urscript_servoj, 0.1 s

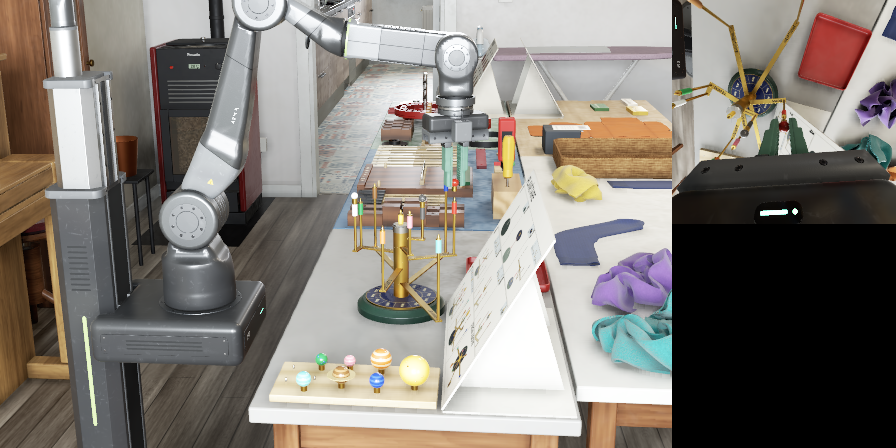R joints -1 27 70 0 83 71, 566 -54 1020, 0 0 -100, 94 34 0, 14. Torso joints 354. Camera 566 -1750 1435, -12 95 -28, 99 12 -2
servoj([-0.0220, 0.4783, 1.2205, -0.0005, 1.4447, 1.2436])
rq_move(224)
set_torso([0.354])

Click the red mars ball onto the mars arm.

servoj([-0.0215, 0.4799, 1.2248, -0.0004, 1.4389, 1.2431])
rq_move(255)
